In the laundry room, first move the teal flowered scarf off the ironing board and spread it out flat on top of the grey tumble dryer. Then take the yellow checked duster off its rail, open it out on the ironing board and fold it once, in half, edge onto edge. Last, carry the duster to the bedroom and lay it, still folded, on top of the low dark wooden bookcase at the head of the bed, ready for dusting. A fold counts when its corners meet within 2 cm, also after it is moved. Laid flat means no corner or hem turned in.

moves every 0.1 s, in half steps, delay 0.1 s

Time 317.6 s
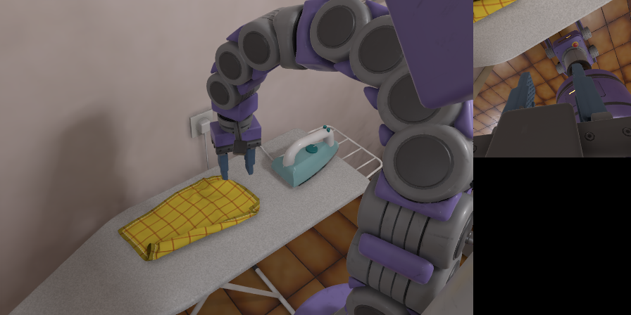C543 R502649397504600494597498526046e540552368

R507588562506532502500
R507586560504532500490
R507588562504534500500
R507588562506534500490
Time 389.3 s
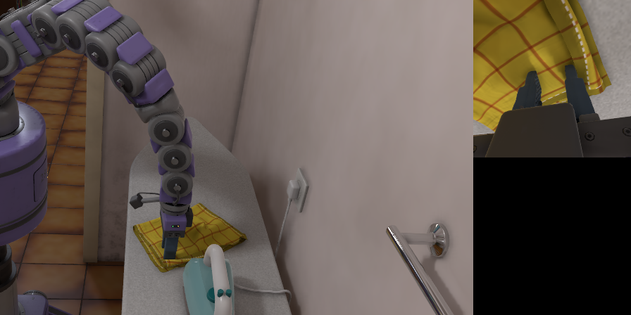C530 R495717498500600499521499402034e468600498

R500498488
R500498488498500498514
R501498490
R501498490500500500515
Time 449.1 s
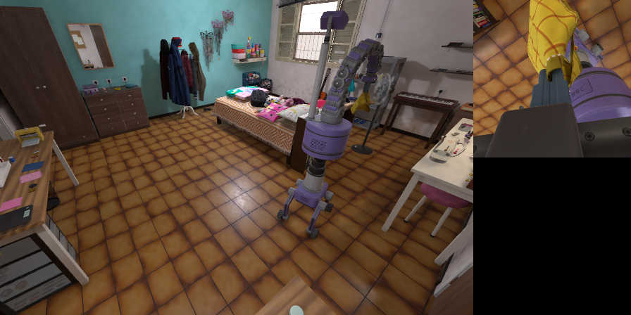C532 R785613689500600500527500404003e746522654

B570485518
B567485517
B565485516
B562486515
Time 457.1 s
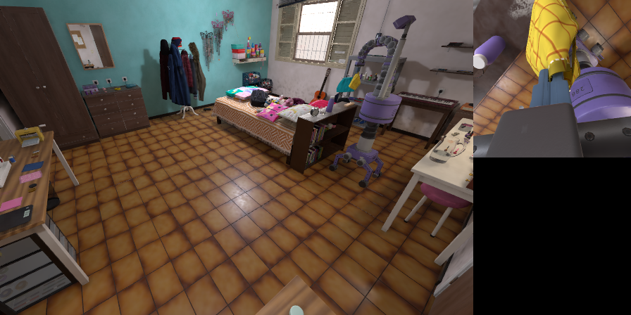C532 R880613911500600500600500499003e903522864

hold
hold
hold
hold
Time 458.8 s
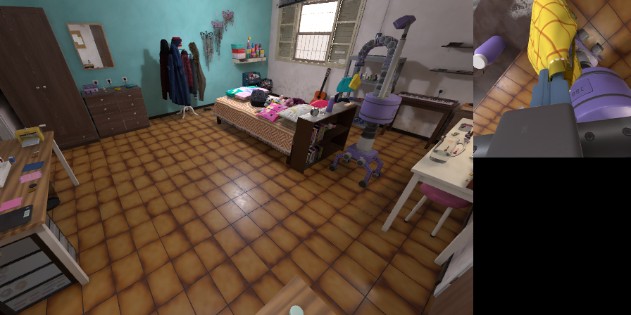C532 R880613911500600500600500499003e903522864

R496534495500516500500
R494550494500522500500
R491564495502528501500
R492572491502532501500
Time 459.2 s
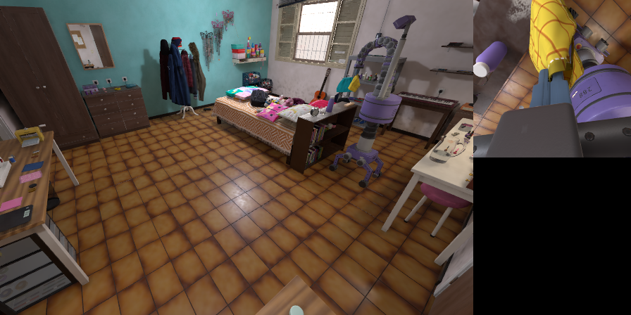C532 R879620911500600500599500488003e900524866

R491574492502534501500
R491572492502534501500
R492574491500534500500
R491574492501536503500
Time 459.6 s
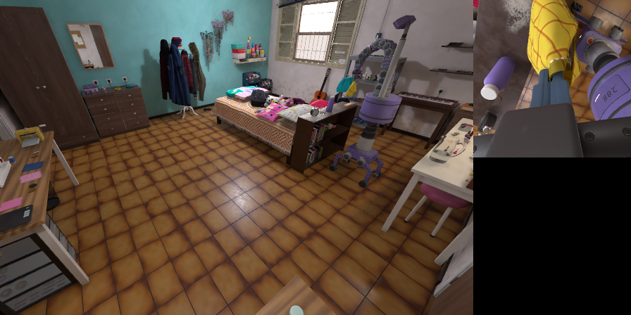C532 R877637909501600500593499464003e894531870

R491574492501536503500
R490574490502534501500
R489572491502532501500
R491572492500534500500
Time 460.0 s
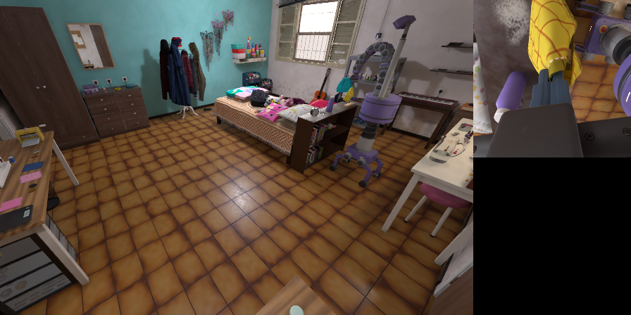C532 R875654908500600500581500441003e887541876

R493568492500532500500
R493558492502526501500
R496540491502518501500
R498522496502512501500
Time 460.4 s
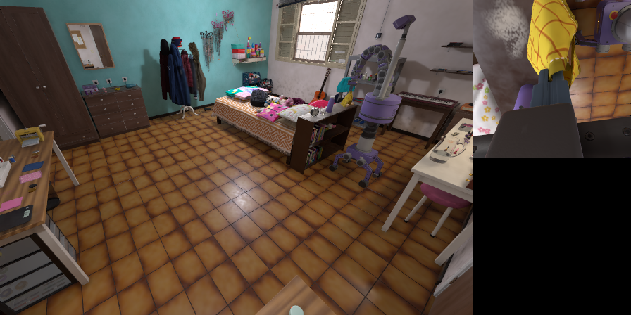C532 R873669906500600500565500424003e880551883

R498508499
hold
hold
hold
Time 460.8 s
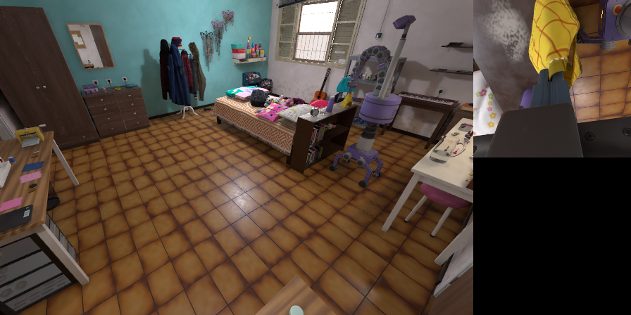C532 R873673906500600500561500421003e879554884

hold
hold
R500508496
R497526494499502502500
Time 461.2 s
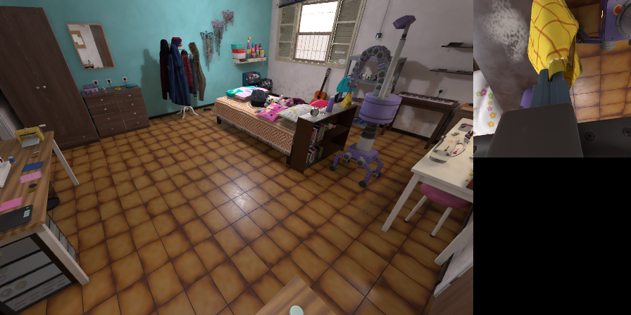C532 R872673906500600500561500421003e879554884

R489550499
R482572508
R474584522
R470586536500500500500
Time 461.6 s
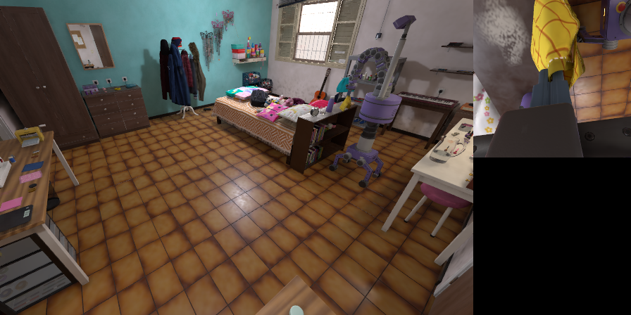C532 R870683906500600499560500420003e876562890

R468588544498500499500
R464588546498500496500
R463582548492500493500
R461576552489500491500
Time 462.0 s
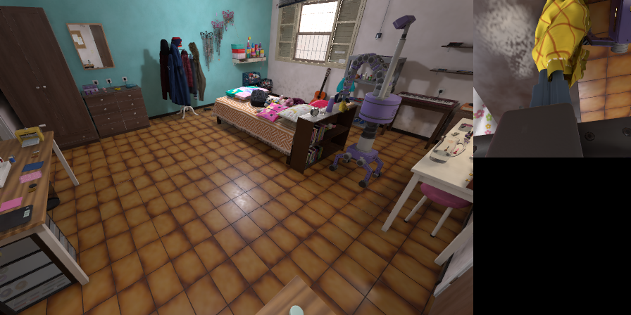C532 R863703915502600497561496420003e866581902

R459570552485500489500
R458564550485500489500
R466554543484500488500
R477542533480500486500
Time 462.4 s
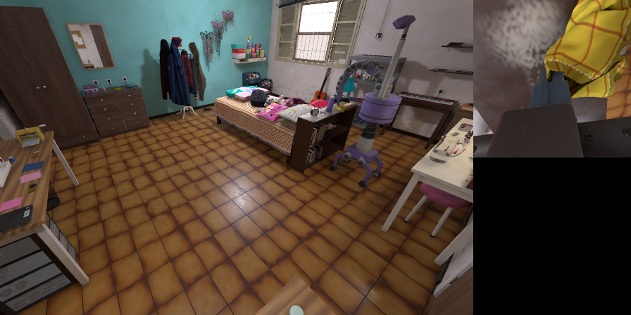C532 R854719926510598486560483422003e858601912

R482532527480502486500
R484524528486502488500
R479518532491500492500
R472516537
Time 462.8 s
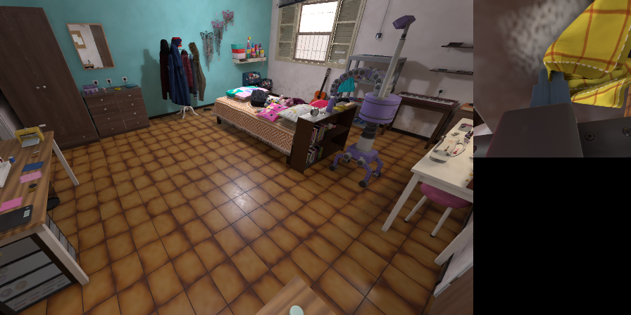C532 R848727934521594472557465425003e857623922

R472512537e452548503
R478510531
R478510522
hold
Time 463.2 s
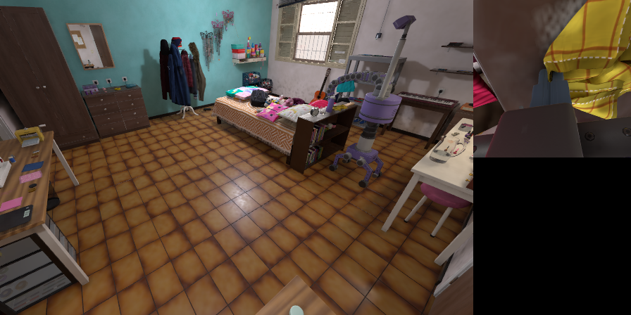C532 R844729940522593469556462426003e851629923

hold
hold
hold
R492512507
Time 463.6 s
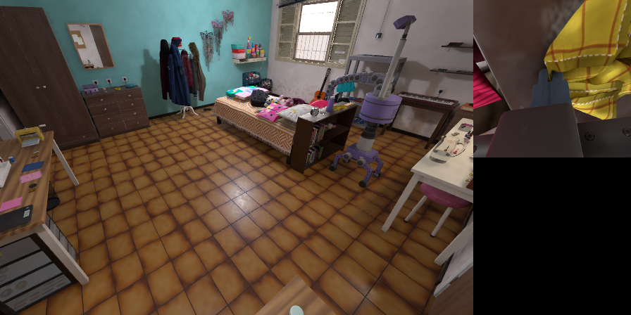C532 R844729941523592469556462426003e850631922

R491516508
R500500500500500500500
hold
R501500498
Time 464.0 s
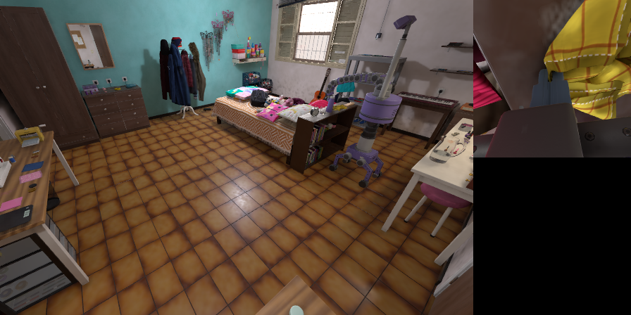C532 R843729941523592469555461426003e850632922

hold
hold
hold
hold
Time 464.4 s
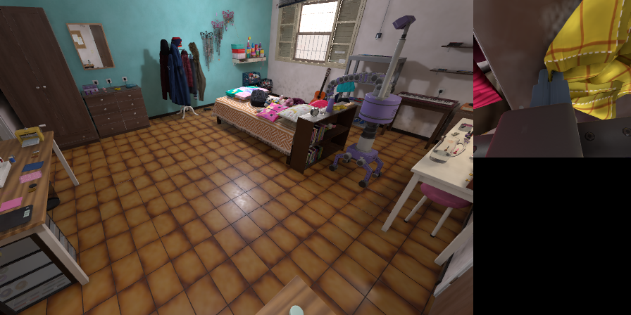C532 R844729941523592469555461426003e850631922

hold
hold
hold
hold
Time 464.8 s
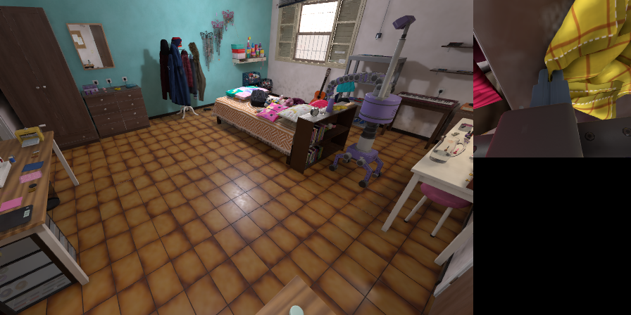C532 R844729941523592469555461426003e850631922

hold
hold
R503488495502500501500
R506474490503500502500
R510454483506498506500
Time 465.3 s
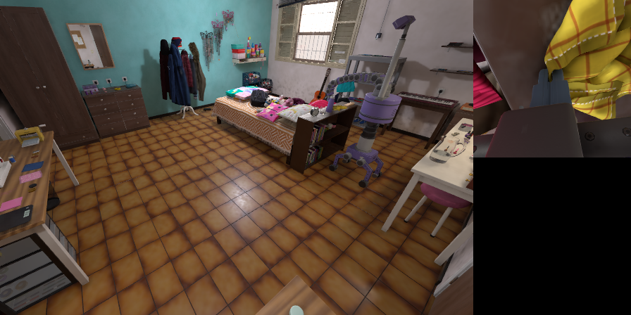C532 R844728941523592469555462426003e850629922

R515442478506498506500
R518432473506500506500
R520432470507500504500
R525428464507498504500
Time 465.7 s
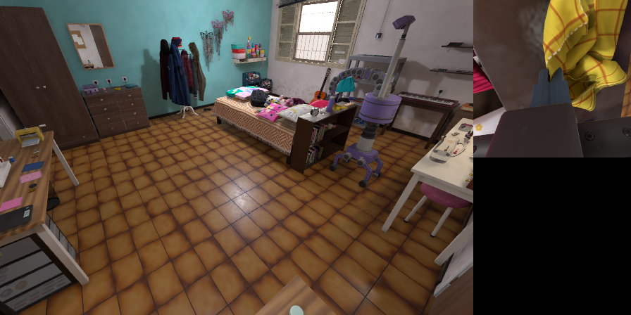C532 R846718937519595474557468425003e852611919

R530424460506500506500
R535418455504500505500
R536418454504500505500
R538420450505500503500
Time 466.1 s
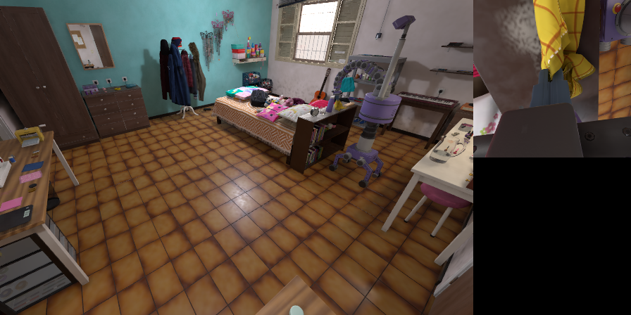C532 R852702928515597480559475423003e858590912

R540424449505502503500
R546430443502502504500
R548436440501500503500
R552442433
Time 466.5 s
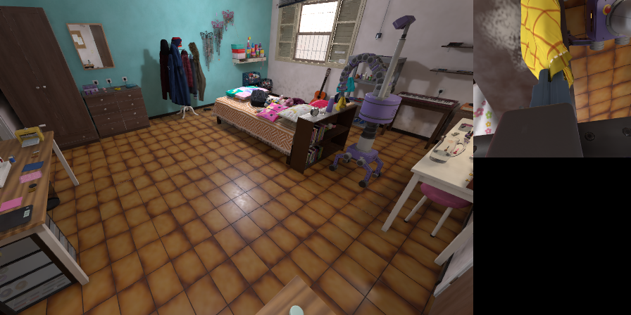C532 R861686918512598484560480422003e866571902

R553450431
R555466428497500498500
R558484423494500494500
R555514428492500493500
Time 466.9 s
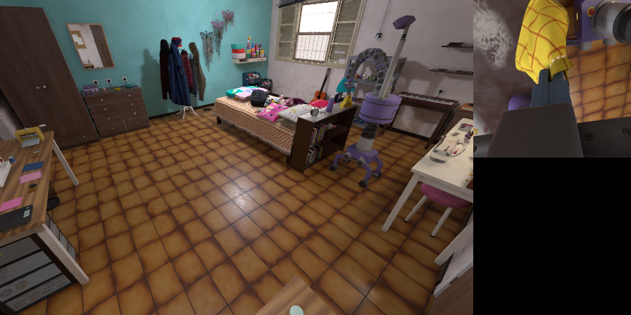C532 R872676903512598484560480422003e875559891

R548538440492502493500
R534560460491502495500
R517570478495500497500
R507576492497500498500
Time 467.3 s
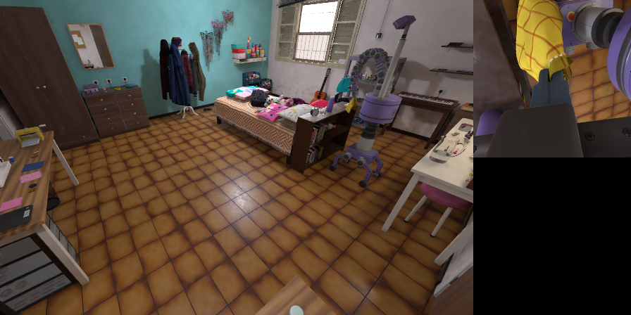C532 R882684890516596478558473423003e876564891

R503572495498500496500
R502554497
R502534497500500500500
R503514495
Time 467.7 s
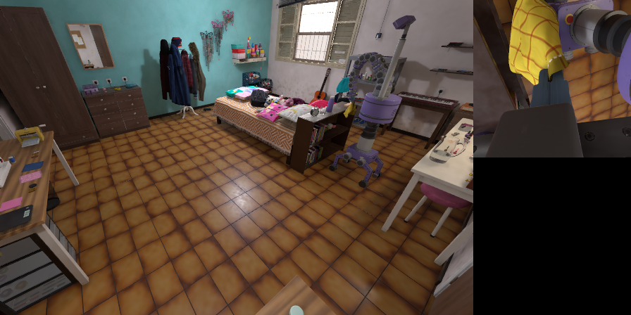C532 R883699889518595476558470424003e871579898

hold
hold
hold
R498508503498500499500
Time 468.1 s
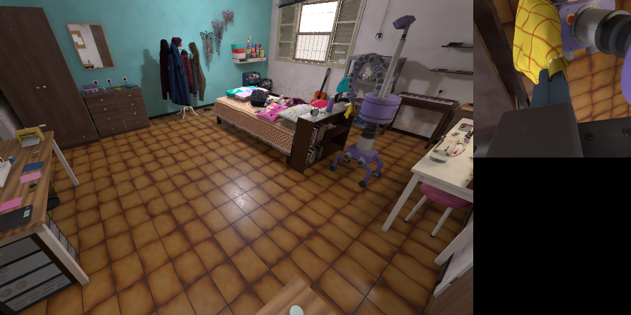C532 R883701888518595476558470424003e871581899

R493522508
R489540515498500496500
R485548519496500495500
R478548527
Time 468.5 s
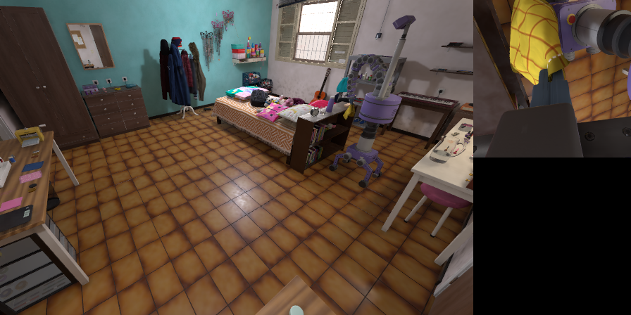C532 R882706890520595474557468425003e869586902

R474542533498500499500
R472534537
R468528539500500500500
R467522541500500500500
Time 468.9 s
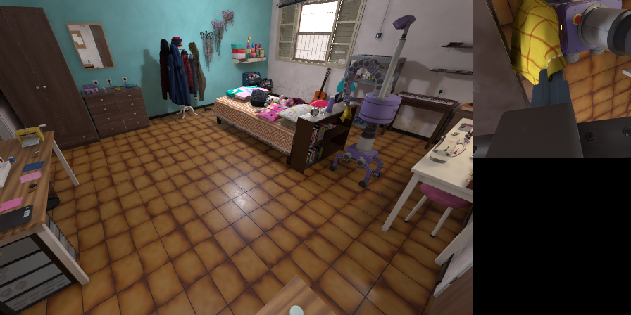C532 R876716897522593472557464426003e864597907

R467520541
R469516542500500500500
R468512544
R469510542
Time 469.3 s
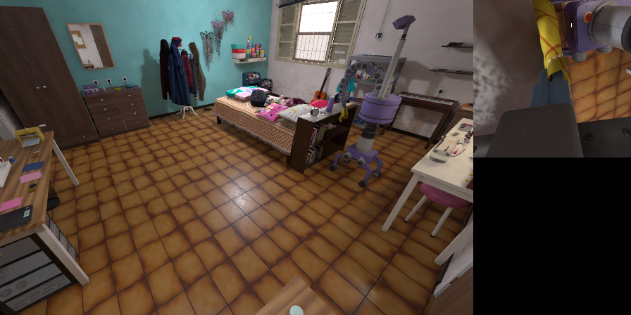C532 R869721907522593471556464426003e860603911

R467508541
R466504543
R467504541
R469506542
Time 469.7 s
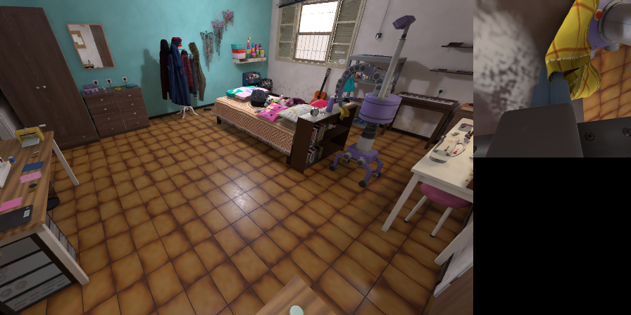C532 R861723916522593471556463426003e857608915

R471504539
R469502542
R469502538
R468504539
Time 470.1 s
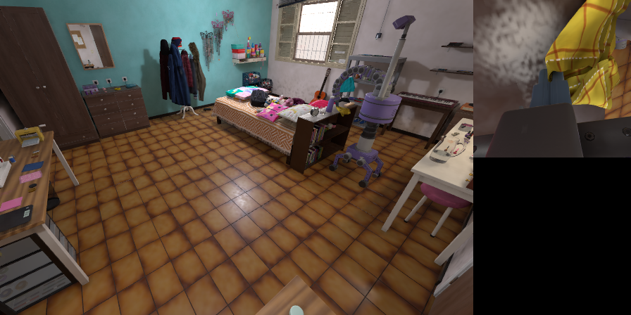C532 R855725925522593471556464426003e855613918

R471502539
R470502540
R471502539
R475502532
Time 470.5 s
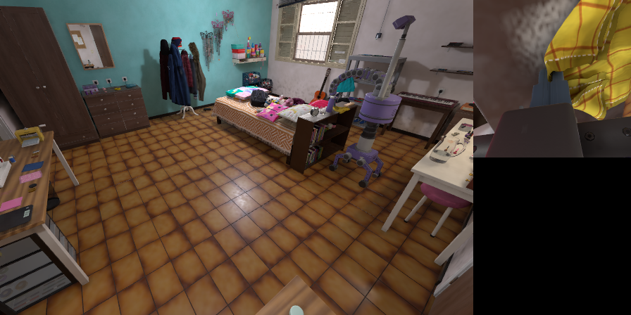C532 R848726934522593471557463426003e853620921

R484500521
R490498513
hold
hold
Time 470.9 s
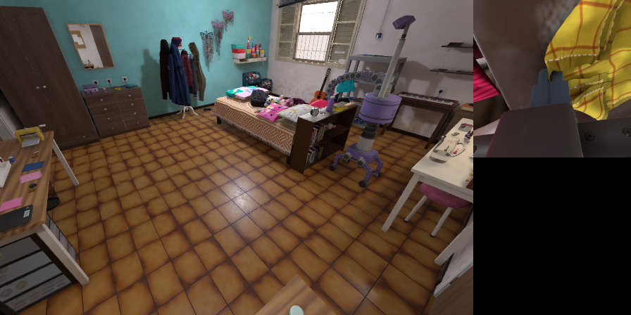C532 R843727940522593471557464426003e851625922

hold
R496500507
R492502514
R492506514
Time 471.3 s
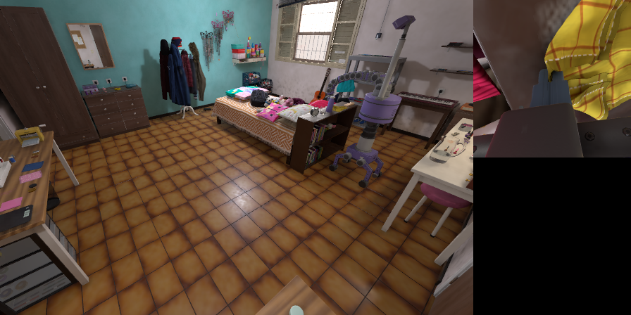C532 R843727940522593471557464426003e851626922

R493510508
hold
hold
hold
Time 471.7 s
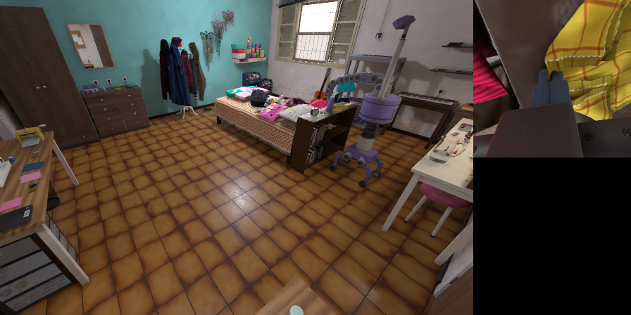C532 R841729943522593471557464426003e851631922

hold
hold
hold
R501498498500500500510
R500498500500500500507
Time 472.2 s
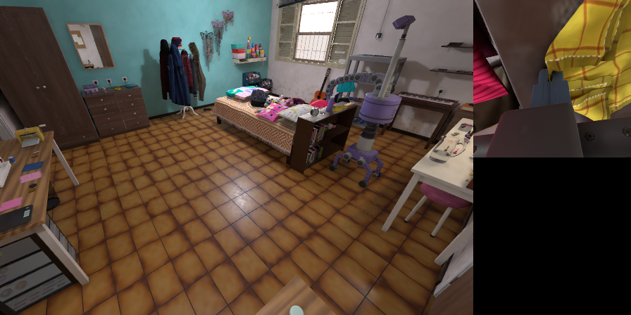C532 R841728943522593471557464426003e851630922

hold
hold
hold
hold
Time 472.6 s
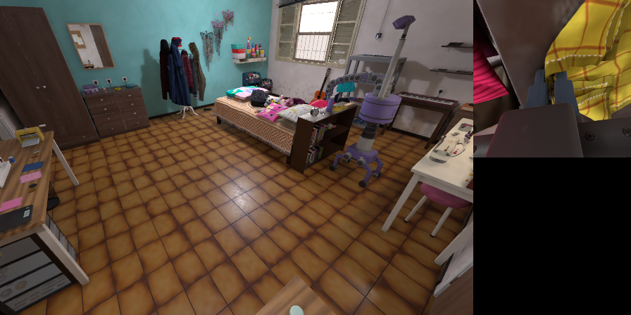C532 R841728943522593471557464426010e851631922

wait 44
R501498498500500500508
hold
hold
hold
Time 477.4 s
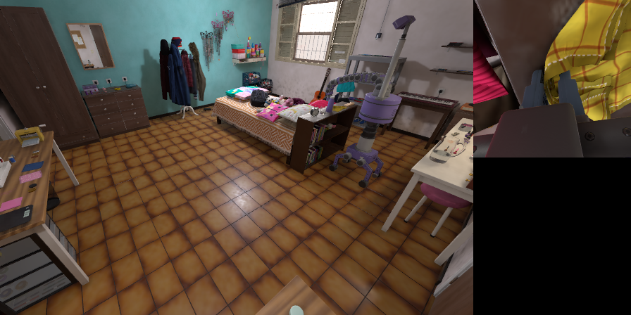C532 R841728943522593471557464426018e851631922

hold
hold
R500490500
R499478502
R497456505502500501505
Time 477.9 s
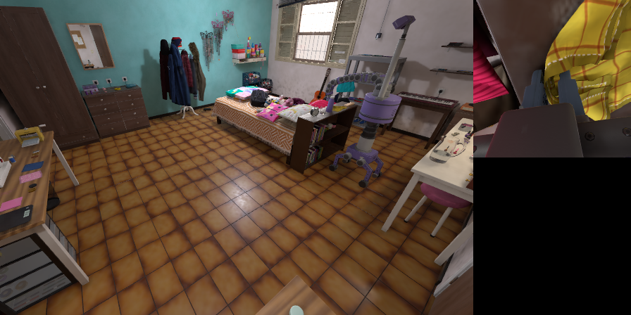C532 R841727943522593471557464426018e851630922

R492428509
R493410508501496503506
R500406500503486506500
R509410489507478511507
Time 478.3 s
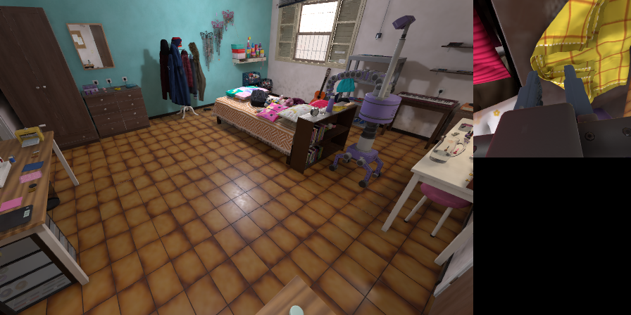C532 R840712945521594473559466427029e850618922

R515418481509474512500
R517422478511470513507
R520422477510468515500
R519418474510468515507
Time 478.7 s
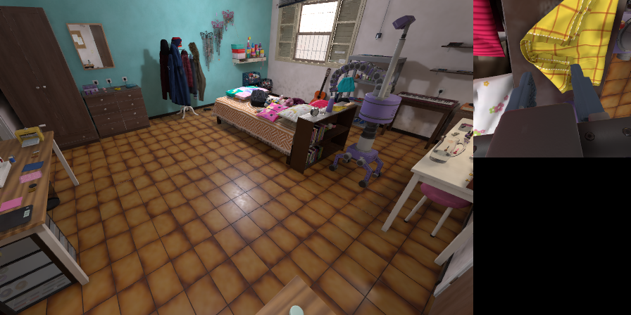C532 R843695941516598484576478439043e853593916

R519418474512468516500
R519422474512468516507
R521424471510468515500e533420450
R521432468508468514505
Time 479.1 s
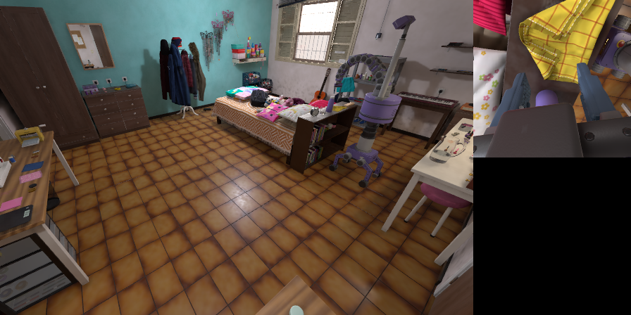C532 R847678935506600496590493458058e860571905

R523444465504466509500
R521454464500464504504
R522460466497464501500
R525466464497462498505
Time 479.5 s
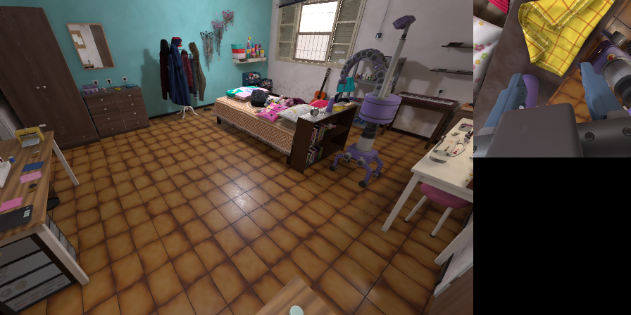C532 R851667928500600500598500482067e867558895

R525468461497462498500
R526470459497464498504
R526472459497464498500
R527472458495462497504
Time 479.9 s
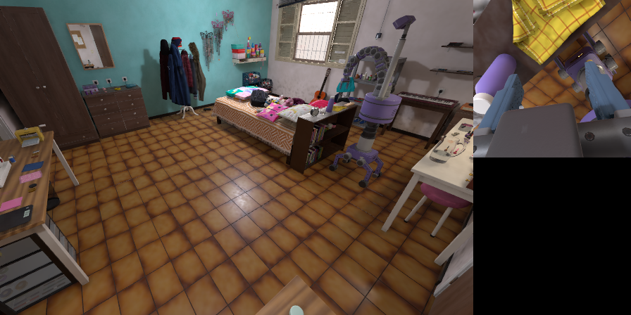C532 R857661920501600498599499510076e872551889

R528472456494462499500
R527472458496464500505
R527470460497464498500
R527472458497462498504
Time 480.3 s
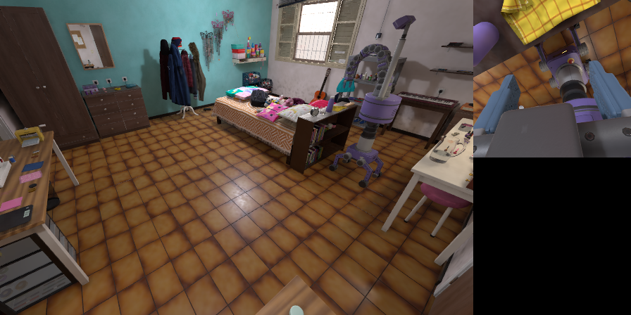C532 R862655911503600496593499538085e879545883

R527474458497462498500
R526472459497464498504
R524472463497468498500
R521480468497474498500
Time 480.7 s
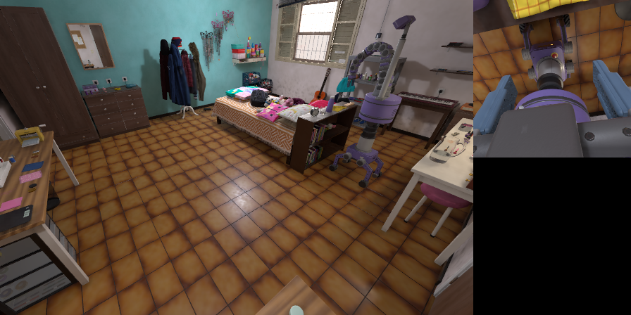C532 R867650902505600495579499562093e885539876

R515486478498480499500
R509490489498488499500
R505494496
hold
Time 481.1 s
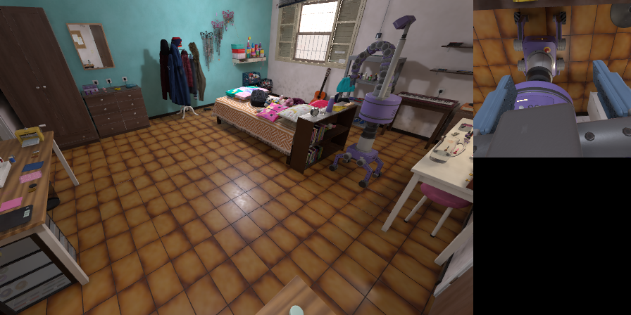C532 R870647898506600494570500572093e888537872

hold
R497508505499498502494
R490520513501496503474
R481542526502490504500
